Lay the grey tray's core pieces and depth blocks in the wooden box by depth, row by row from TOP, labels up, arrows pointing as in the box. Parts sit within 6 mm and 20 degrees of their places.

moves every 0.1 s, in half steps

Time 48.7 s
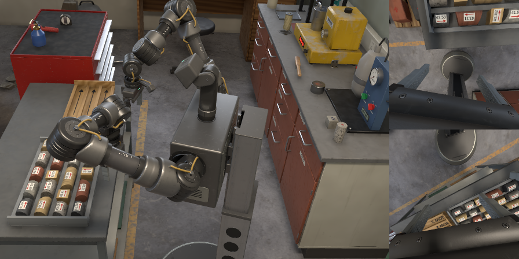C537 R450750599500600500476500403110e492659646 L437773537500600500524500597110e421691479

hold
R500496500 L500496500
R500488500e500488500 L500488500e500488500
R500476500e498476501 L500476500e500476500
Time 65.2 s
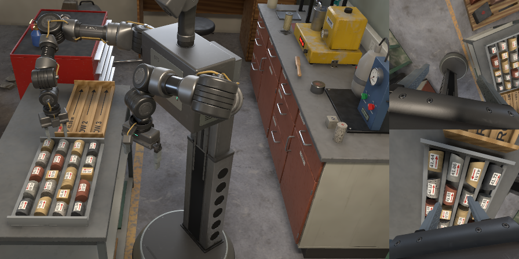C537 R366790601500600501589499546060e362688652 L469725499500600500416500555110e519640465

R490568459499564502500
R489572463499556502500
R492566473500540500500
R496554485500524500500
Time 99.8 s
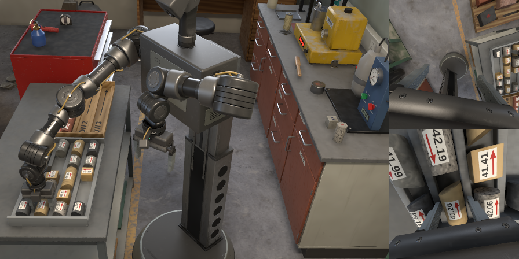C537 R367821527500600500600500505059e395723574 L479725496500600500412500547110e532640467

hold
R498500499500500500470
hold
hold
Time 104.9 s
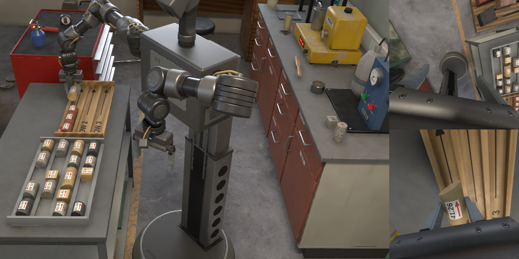C537 R356805710500600500600500504047e400693721 L479725496500600500412500547110e532640467

hold
hold
hold
hold
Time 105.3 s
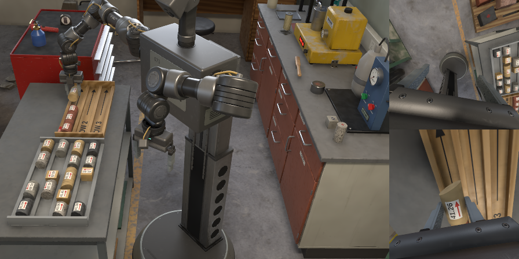C537 R356806710500600500600500504047e400693721 L479725496500600500412500547110e532640467

hold
hold
R500498497
hold
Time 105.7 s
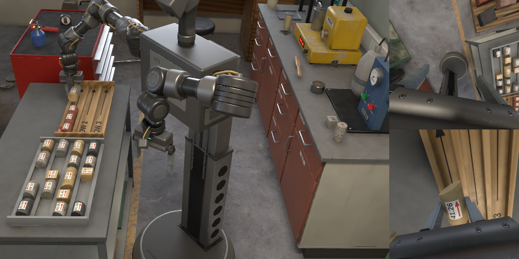C537 R356806710500600500600500504047e399693721 L479725496500600500412500547110e532640467

hold
hold
R503512500
R504526498
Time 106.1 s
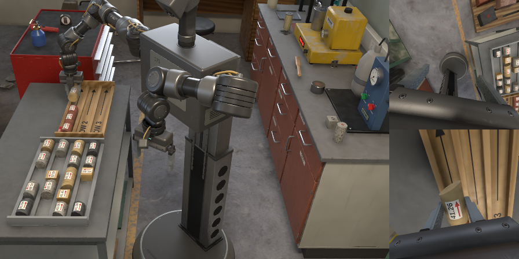C537 R356806710500600500600500504047e399693721 L479725496500600500412500547110e532640467

R501540498
R501548498
R501548498
R501542496
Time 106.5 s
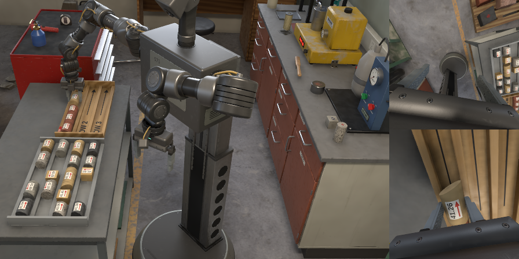C537 R356817710500600500600500504047e393696716 L479725496500600500412500547110e532640467

R501530496
R503518497
R503508500
hold
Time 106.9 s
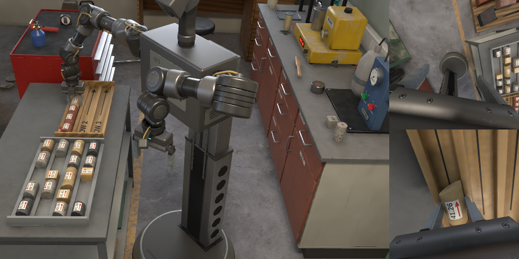C537 R356821709500600500600500504047e389698713 L479725496500600500412500547110e532640467

hold
R500500500500500497500
hold
hold
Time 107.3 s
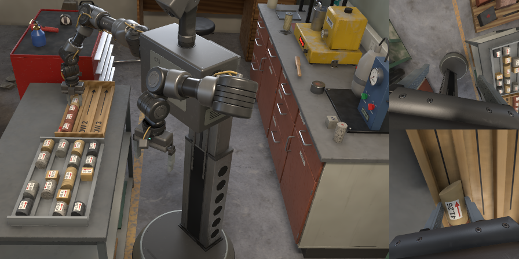C537 R356821709500600500600500504047e389698712 L479725496500600500412500547110e532640467

hold
R500498500
hold
hold
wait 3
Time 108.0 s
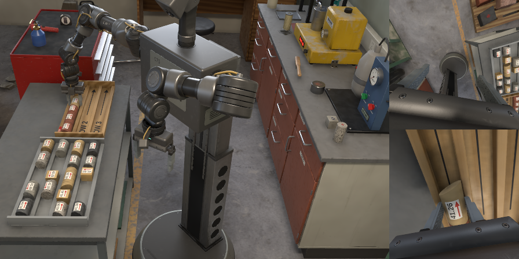C537 R356821709500600500600500504047e389698712 L479725496500600500412500547110e532640467

hold
hold
R500500500500500500512
hold
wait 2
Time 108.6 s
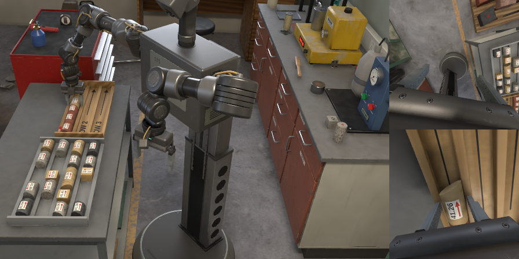C537 R356821709500600500600500504059e389698712 L479725496500600500412500547110e532640467

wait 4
R503498500
R502498501
hold
hold
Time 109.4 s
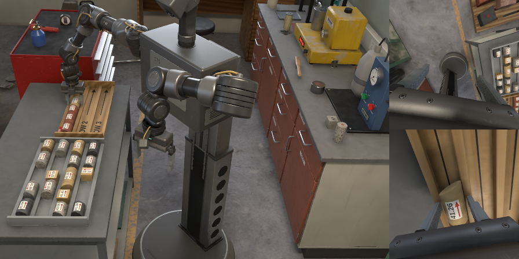C537 R356821709500600500600500504059e389698713 L479725496500600500412500547110e532640467

R500496500
R501482498
R501466498502500501500
R502444501
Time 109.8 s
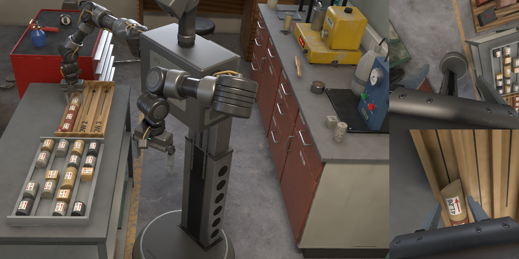C537 R356816709500600500600500504059e392696715 L479725496500600500412500547110e532640467

R502432494
R508440460
R515458421
R519476385
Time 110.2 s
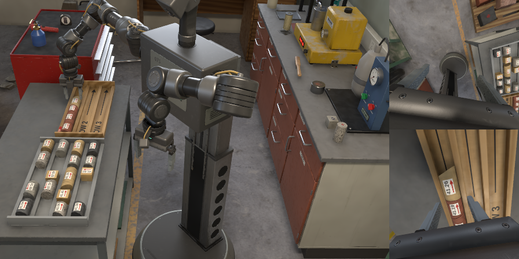C537 R358805699500600501600500504059e398693720 L480725496500600500412500547110e532640467

R523490367
R525498359
R527500360
R528500361
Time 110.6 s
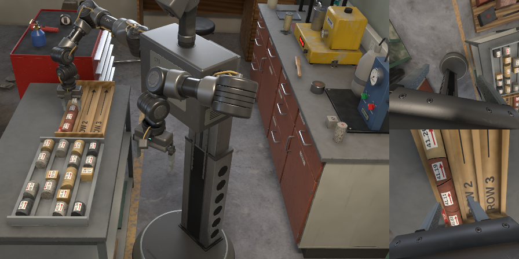C537 R363805674500600501600500504059e389695713 L479725496500600500412500547110e532640467

R528500361
R527500363
R525498359
R525498359
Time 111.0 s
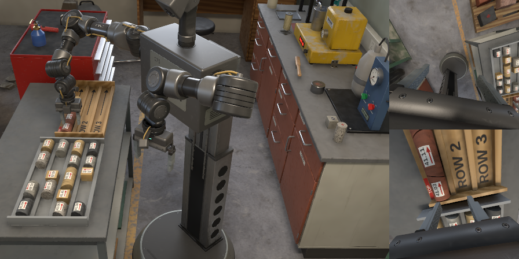C537 R368805646500600501600500504059e375701696 L479725496500600500412500547110e532640467

R525500359e433520378
R528500361
R526500360
R526500360e462514353
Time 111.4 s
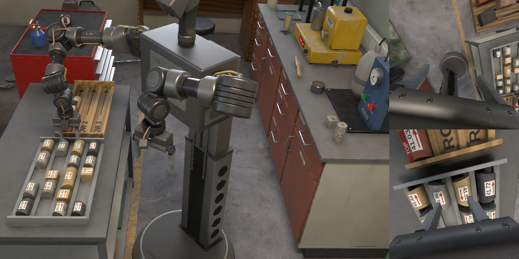C537 R374805614500600500600500504059e363706669 L479725496500600500412500547110e532640467

R526500360500498500500e473508349
R525498364e486508355
R527500363e498512360
R526504367e509510366
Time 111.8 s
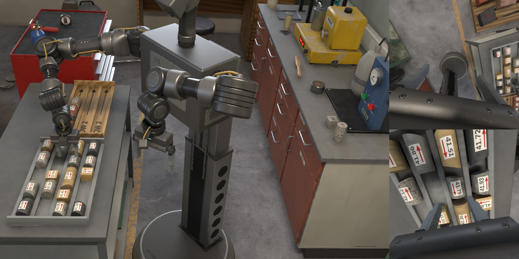C537 R379805586500600501600500504059e359708639 L479725496500600500412500547110e532640467

R524508376
R518516405
R512522437
R506516471
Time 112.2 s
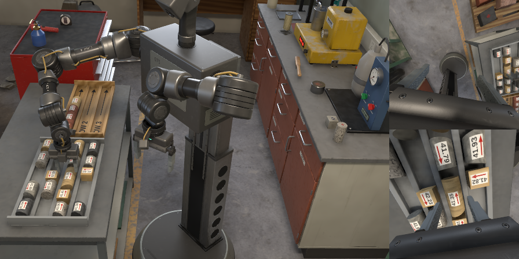C537 R383808568500600501600500504059e363711619 L479725495500600500412500547110e532640467

hold
hold
hold
R500500500
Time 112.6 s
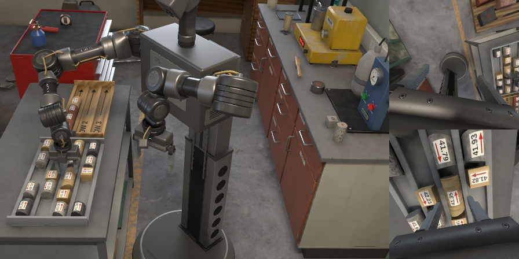C537 R383809568500600500600500505059e364711618 L479725496500600500412500547110e532640467

R500510500
R499524502
R497540503499502502500
R499550502
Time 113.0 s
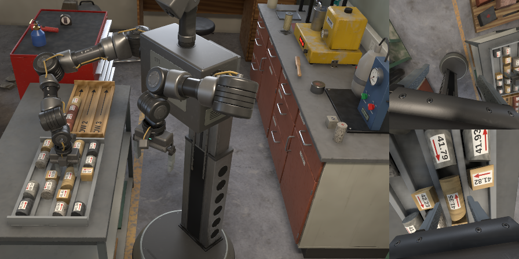C537 R383814568499600500600501504059e364714618 L479725496500600500412500547110e532640467

R500550500
R500538500
R500522500
hold
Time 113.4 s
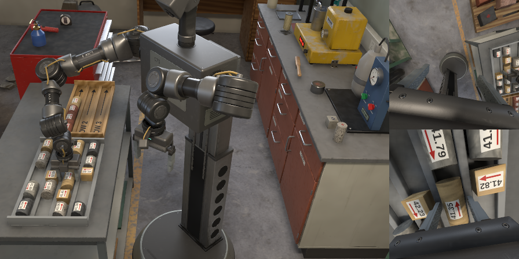C537 R382821568499600500600501504059e366720617 L479725496500600500412500547110e532640467

hold
hold
R500500500498500499470
hold
hold
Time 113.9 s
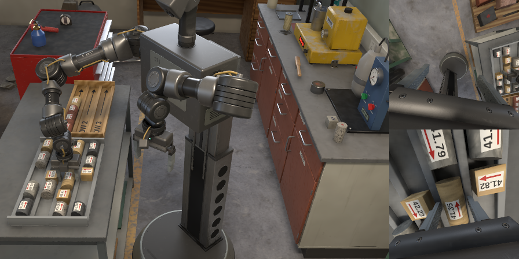C537 R383821568500600499600500504055e366720618 L479725496500600500412500547110e532640467

hold
hold
hold
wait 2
R500474500
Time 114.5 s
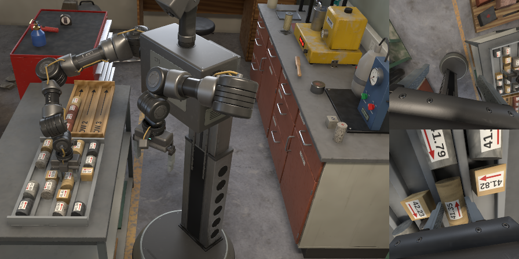C537 R383821568500600500600500504047e366720618 L479725496500600500412500547110e532640467

R500446500503500500500
R500414497e484440500
R501400508
R494410545
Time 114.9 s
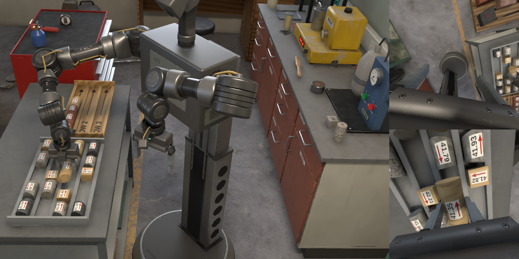C537 R382805569500600500600500504047e363710619 L479725496500600500412500547110e532640467

R486438588
R479468621
R477486635
R479496639e498486639
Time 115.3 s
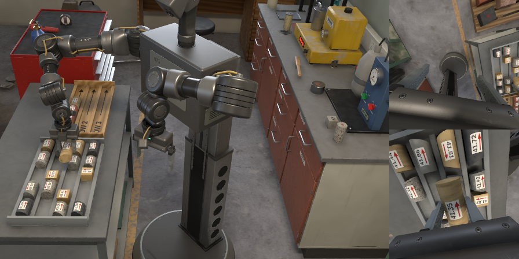C537 R378799593500600500600500504047e359705641 L479725496500600500412500547110e532640467

R480498638e508484643
R480496635e519482645
R479496634
R479496637
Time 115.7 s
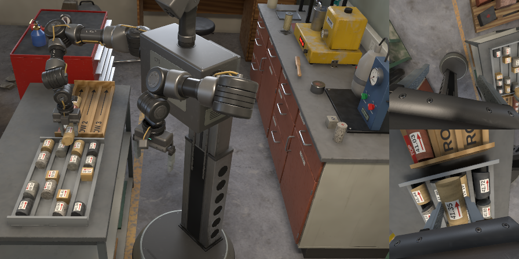C537 R374799621500600500600500504047e363702670 L479725496500600500412500547110e532640467

R479498639
R478498638
R479498634
R479498637
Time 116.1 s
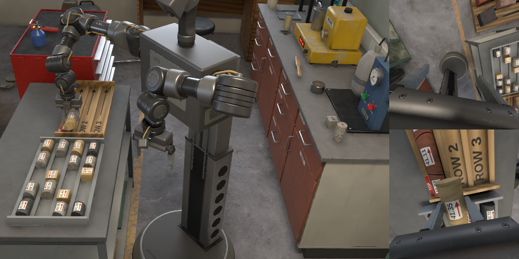C537 R369799649500600500600500504047e376699697 L479725496500600500412500547110e532640467

R480496635
R479496637
R477496635
R476498637e573486562 Le500500500
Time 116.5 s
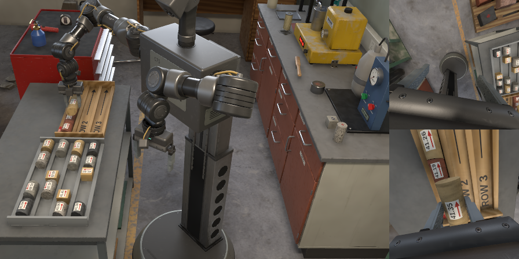C537 R365799677500600500600500504047e392694715 L479725496500600500412500547110e532640467

R477498632e565490550
R480498632e556492539
R480496635e545490527
R478496638
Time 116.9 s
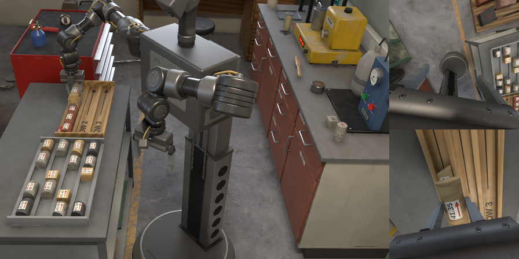C537 R360799704500600500600500504047e403692724 L479725496500600500412500547110e532640467

R477500635
R478508628
R481518615
R487528583
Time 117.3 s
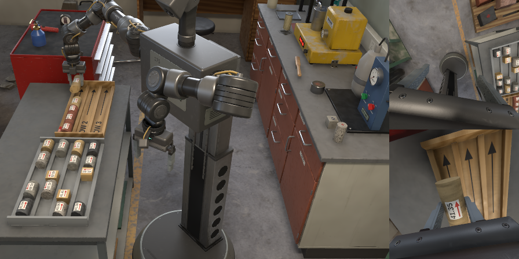C537 R356802730500600500600500504047e404691724 L479725496500600500412500547110e532640467

R493532549
R496520517502498501500
R499506504
hold
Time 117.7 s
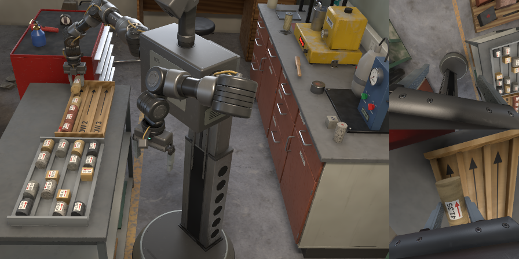C537 R355806734500600501600500505047e400693721 L479725496500600500412500547110e532640467

hold
hold
R501508498498502499500
R501520498
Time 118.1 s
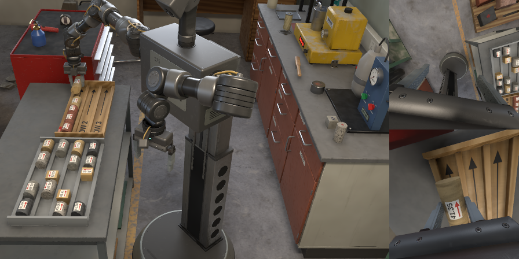C537 R355807734500600500600500504047e400694721 L479725496500600500412500547110e532640467

R501530498
R501534498
R501538498e468510476
R501538496e464512472
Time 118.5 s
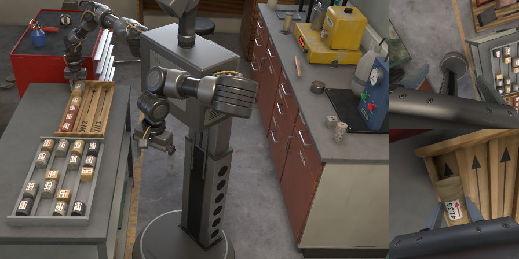C537 R355815734500600500600500504047e394696717 L479725496500600500412500547110e532640467

R503532497
R501526496
R501518498
R503512497
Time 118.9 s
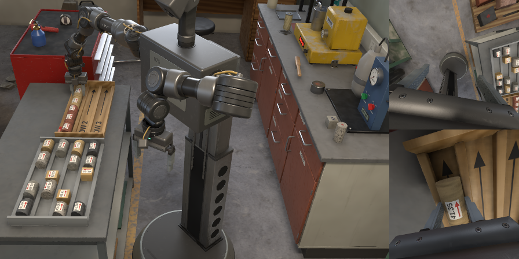C537 R355821733500600500600500504047e389699712 L479725496500600500412500547110e532640467

hold
hold
hold
hold
R500502500500500500512
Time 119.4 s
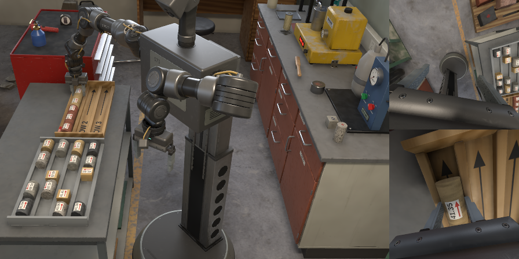C537 R355821733500600500600500504047e389700712 L479725496500600500412500547110e532640467

hold
hold
hold
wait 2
R500480500
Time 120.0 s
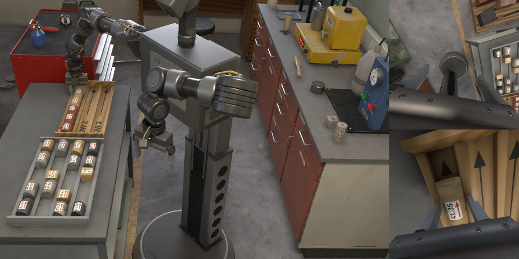C537 R355822733500600500600500504059e388700712 L479725496500600500412500547110e532640467

R502458501500500500497
R503438500500500500497e535458532 Le501500498
R502430494500500500497
R507438464
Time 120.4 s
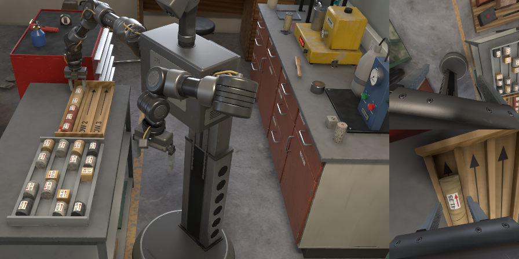C537 R355813733500600500600500504056e395692718 L479725496500600500412500547110e532640467

R509456421
R515476387
R516488372
R519496369
